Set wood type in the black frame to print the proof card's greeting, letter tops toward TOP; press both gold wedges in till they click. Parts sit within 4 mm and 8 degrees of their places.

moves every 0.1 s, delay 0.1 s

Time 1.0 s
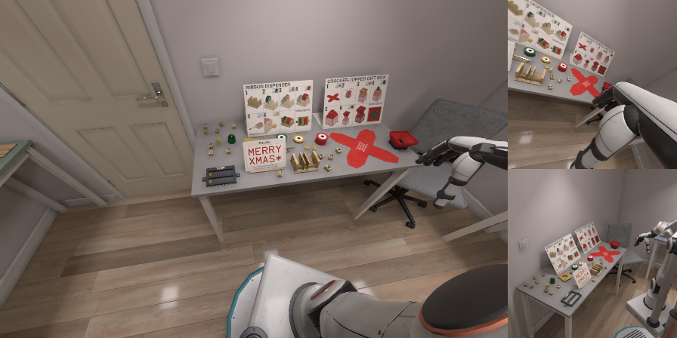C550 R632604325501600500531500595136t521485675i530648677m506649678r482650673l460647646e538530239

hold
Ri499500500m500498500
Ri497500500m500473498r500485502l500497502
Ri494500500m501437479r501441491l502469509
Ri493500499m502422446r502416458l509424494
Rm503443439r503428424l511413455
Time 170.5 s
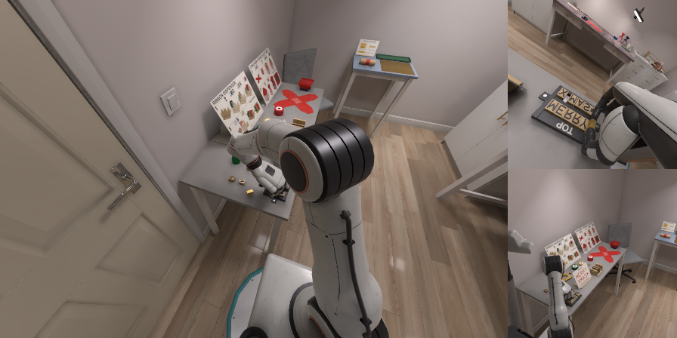C550 R521671357501600502593500462012t524543655i525588656m509564589r485561580l469559572e525545289

R501497499t500496500i500503500
R501496499i499505500m500499506r500497504l501498503
R500494499m500498510r501496505l501497505
R500488499500499500500m500497511r500498509l501497508
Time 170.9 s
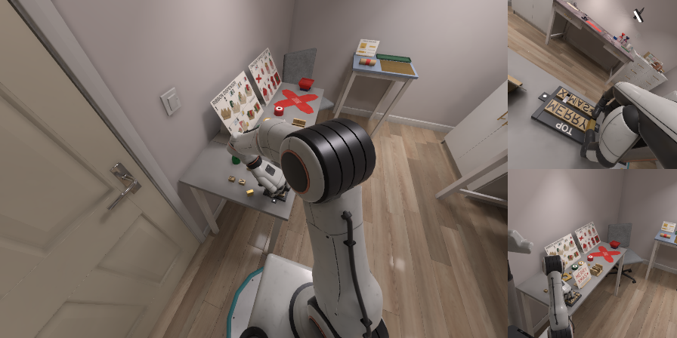C550 R521670357501600502593500462018t524539655i525593656m509563592r486559582l469558574e526545289

R499484499500498500500m500500508r500499506
R496484498500494500500m500500506l500500504
R492488497500489500500m500501504r500500503l501500502
R487493496499484500500r500500503l501500503
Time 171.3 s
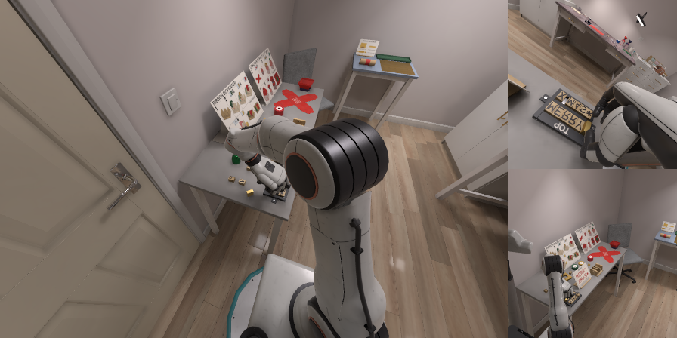C550 R520665357501600502594500466019t524538655i524595657m509562603r486557589l469556581e526543286

R481496496499480500500r500500503
R472499497499478500500m500500501r500500503l500500502
R465501498500478500500
R465503500500480501500
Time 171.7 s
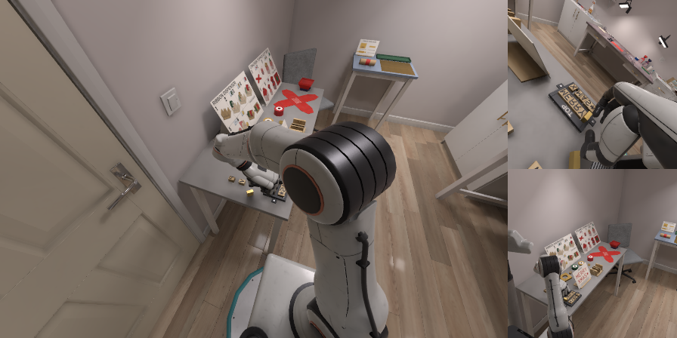C550 R509663355501600501600499499019t524538655i524595657m509562605r486557593l470556584e525541280

R470504500499481501500
R479505500499484501500
R486507499500487501500
R491511499500490501500
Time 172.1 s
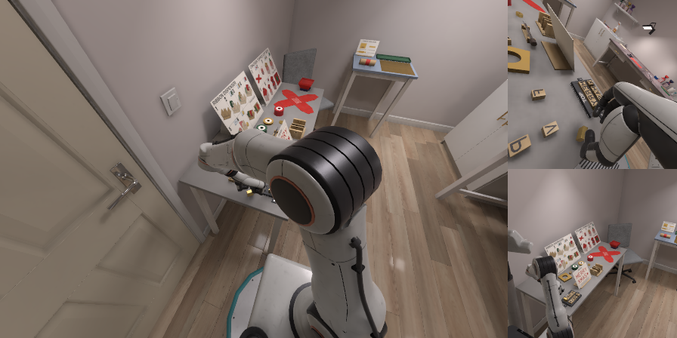C550 R497666355501600500597500525019t524538655i524595657m509562605r486557593l469556584e521541278

R495514499500493501500
R498515500500496501500
R500512500
R501506499
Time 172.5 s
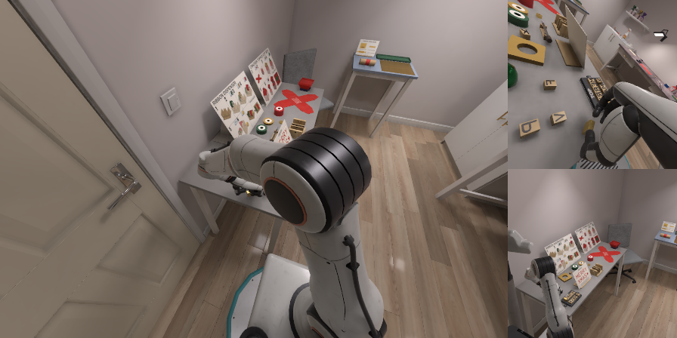C550 R495672355500600499594500534019t524538655i524595657m509562605r486557593l469556584e519542278

hold
R501499499
hold
hold
hold
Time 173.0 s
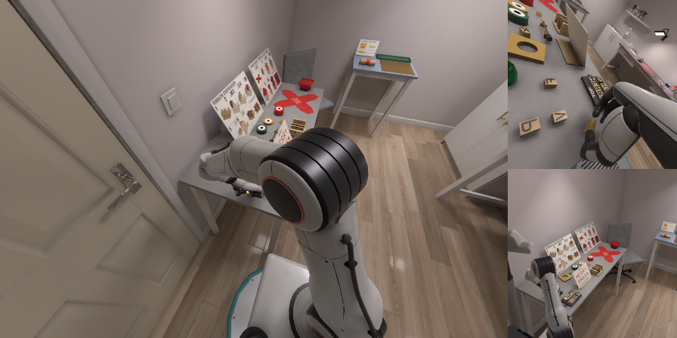C550 R495673355500600499594501534019t524538655i524595657m509562605r486557593l469556584e518542279

Rt500506500i500494500
Rt500511500i501489500
Rt500502499i500498499
Rt500496500i500499500
Rt501498498i501497498m500500499
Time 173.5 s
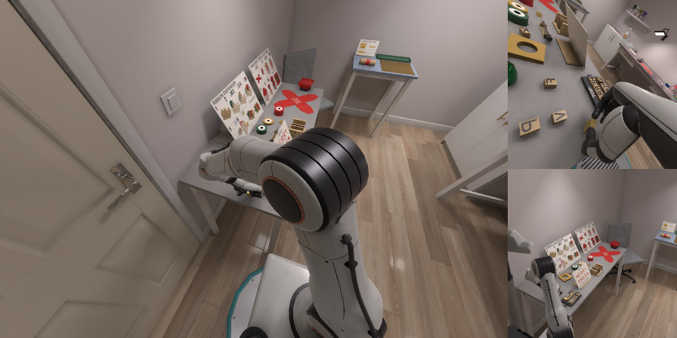C550 R495673355500600499594501534011t524544655i525590656m509562605r486557593l469556584e518542279

Rt501503498i501493498m500500496r500500496l501500497
Rt501507498i502491497m500499495l501501496
Rt500501501i500501501m500500502r500500501l501500501
Rt500504500i500499500m500500502r500500502l500500502
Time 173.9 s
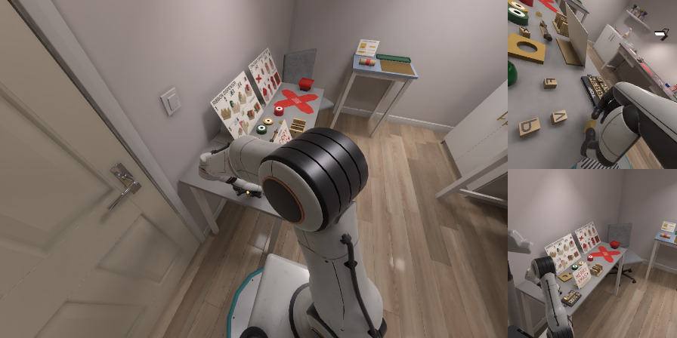C550 R495673355500600499594501534011t525542654i526587656m509561601r486557590l470556581e518542279

Rt500506499i500496498m500501498r500501498l500500499
Rt501508498i501493497m500500495r500500496l501500496
Rr500500496l501501496
R501495499i501492497m500500496r500500496l501501497
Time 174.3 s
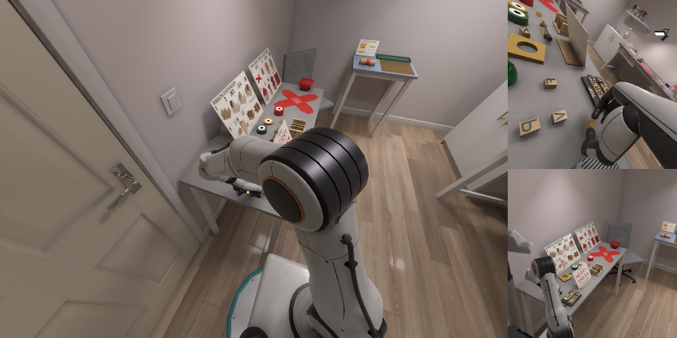C550 R495673355500600499594501534010t525543655i525588656m509561600r486558589l470556580e518542279

R502486499500501500500m500500496r500501496l501501497
R504479499501504500500t500508497m500500496r500501496l500501497
R508478498501509500500m500500496r500501496l500501497
R516480496500515500500m500500496r500501496l500501497
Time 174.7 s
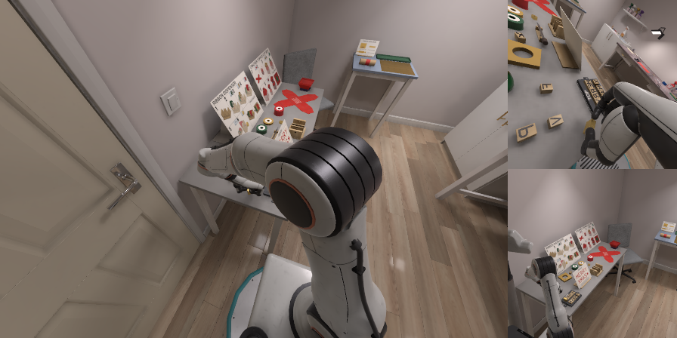C550 R496667355499600500595500530010t525543655i525587657m509561595r486558585l470558577e520541277

R528481494500520500500m500500496r499501496l500501497
R539482492500523500500m500501497l500501497
R547484490500525500500m500502498r499502498
R549489490501525499500
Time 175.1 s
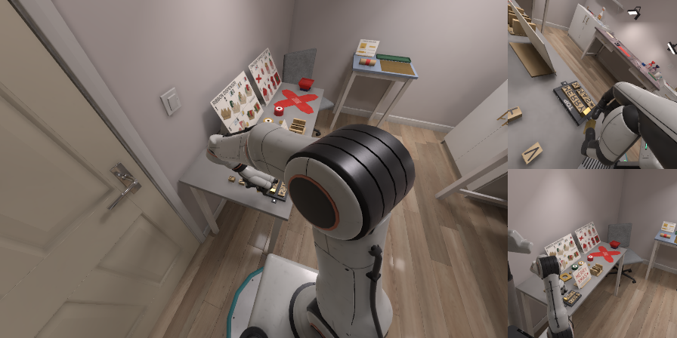C550 R509659352499600501600501500011t524543655i525587657m509562591r486559580l469559573e526538276

R545495490500523499500
R537502492500519499500
R528509494500515499500m500501499r500501499
R519514496500511498500
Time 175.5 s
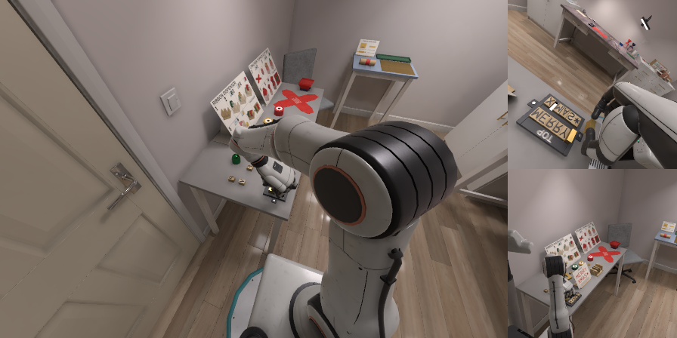C550 R526658350499600503595502469011t524543655i525587657m509563590r485560580l469559572e532537275

R510514498
R504509499
R501503499500500500500
hold
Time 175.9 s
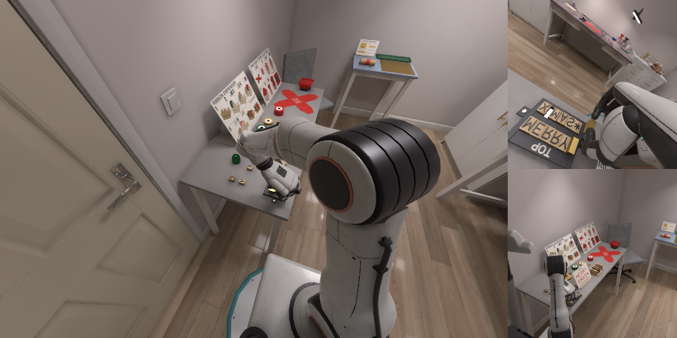C550 R530663349501600502593500463012t524543655i525587657m509564589r486561579l469559572e532538279

hold
R501500499
R501502499
R501504499
R500505499
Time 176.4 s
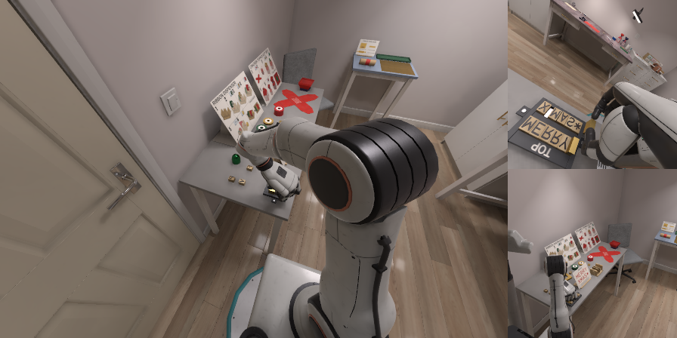C550 R530664349501600502593500462012t524543655i525587657m509564589r486561579l469559572e532538279

R500505499
R501504499
R501504500
R501503501
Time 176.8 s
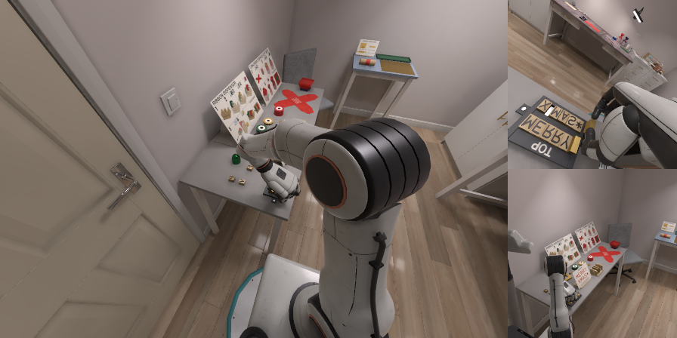C550 R530666349501600502593500463012t524543655i525587657m509564589r486561579l469559572e532539280

R502502503
R503501504
R503500504
R503499505
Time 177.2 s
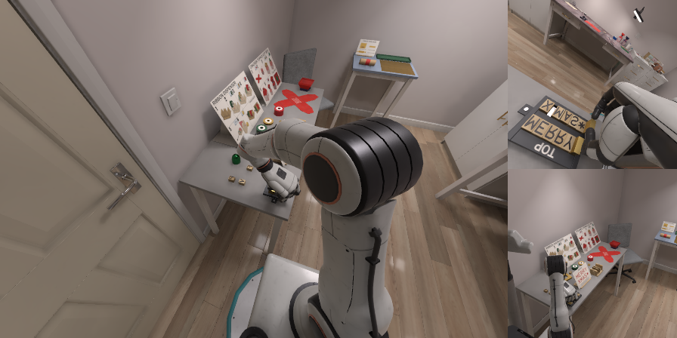C550 R531667350500600502593500462012t524543655i525587657m509564589r486561579l469559572e531540282

R503499505
R503499505
R503499504
R502500504
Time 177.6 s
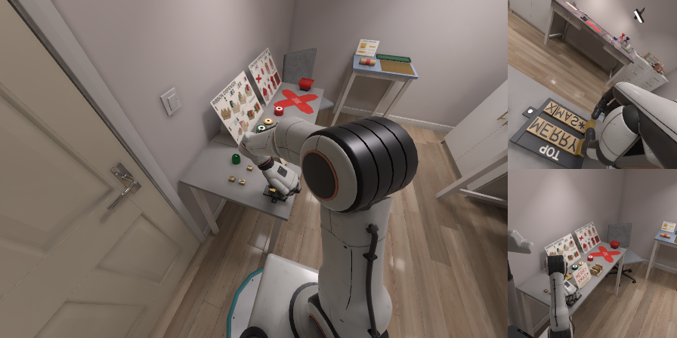C550 R532667353500600502593500462012t524543655i525587657m509564589r486561579l469559572e531540283

R501502502
R501504500
R500504498
R500504496
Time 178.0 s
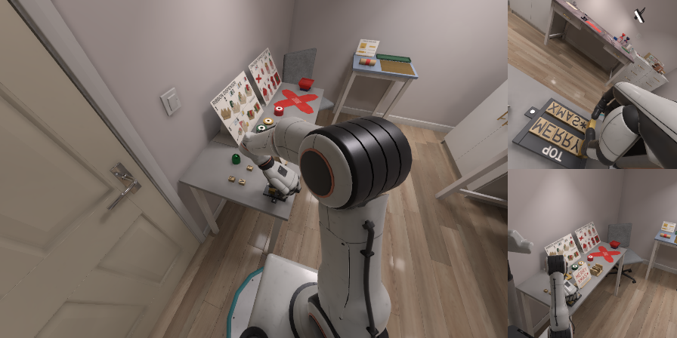C550 R532669354501600502593500462012t524543655i525587657m509564589r486561579l469559572e531541285

R499503496
R500502497
hold
hold
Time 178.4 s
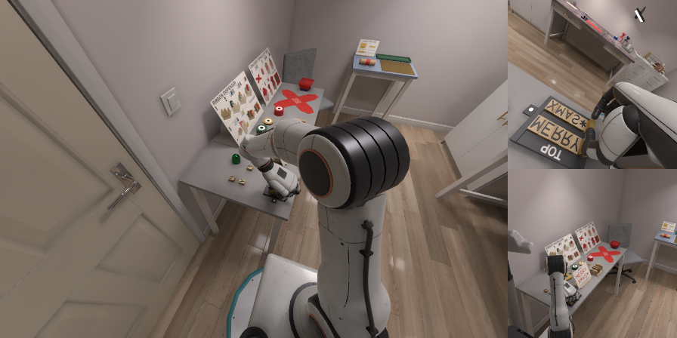C550 R532670353501600502593500463012t524543655i525587657m509564589r486561579l469559572e531541285

R500501499
R500502499t501513494i502489495m500499501r500500501l500500501
R500503499t501516493i503486494
R501503499t501516492i503486493r500501500
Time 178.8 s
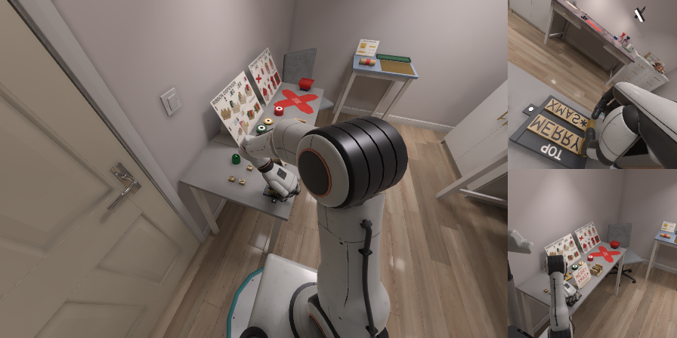C550 R531671353501600502593500462011t524543655i525587657m509564590r486561580l469559572e531541285

R501504499t501517492i502485493m500501499l501500500
R500505499i502485493
R500506499t501517493l501500499
hold
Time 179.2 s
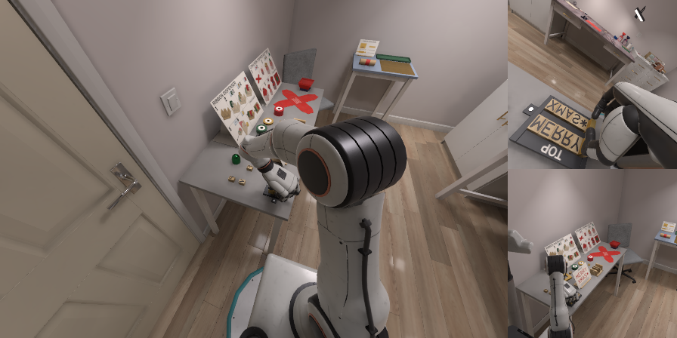C550 R531671353501600503593500462012t524543654i525588656m509564589r486562580l469559573e530542286

R501506499
hold
hold
R500504499t501512496i502488495
R500502499t501504499i501496499
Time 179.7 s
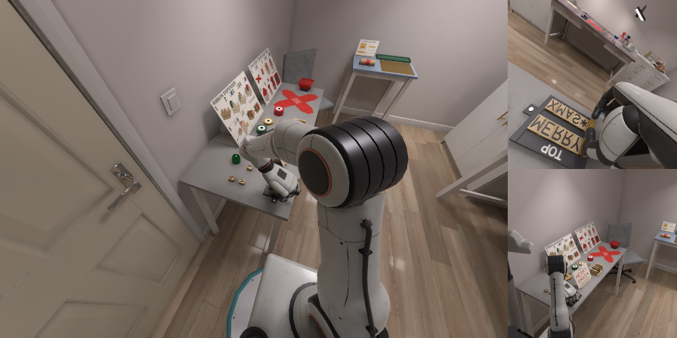C550 R532671353500600503593501462012t524543654i525588657m509564589r486562580l469559572e531541285

R500501499t500499500i500501500
R500500499t500498500
R500499499t499497500i499503500
R500497499t499496500i499503500
R501496499t499492502i499507500m500499503r500499502l500499502
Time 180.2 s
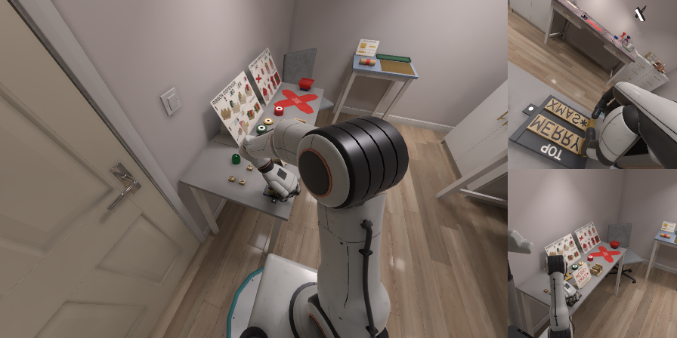C550 R531671353500600502593501462012t525543654i525589657m509564589r486562580l469559572e531541285

R501494500t499492501i499508500m500499508r500500505
R501488499t500495500m500499508r500498506l501497507
R501480499m500500509r500495506l501498505
R501470500499500500500m500499508r500497507l501498508
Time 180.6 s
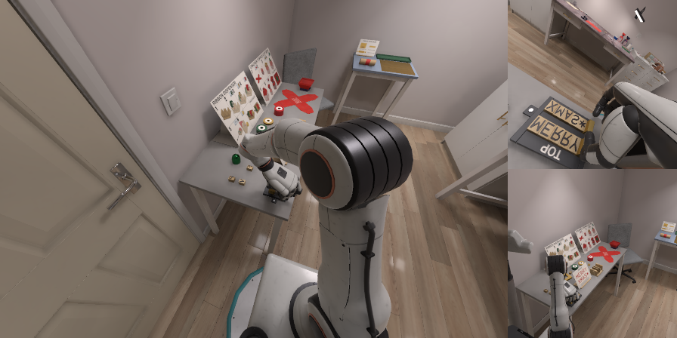C550 R532668353500600502593501462025t523534655i524598657m509563596r486561584l469558575e531541283

R501463500498501501500m500499507r500500505
R501462500r500501505l501499505
R501463500499500500500m500500502r500500503
R500468499
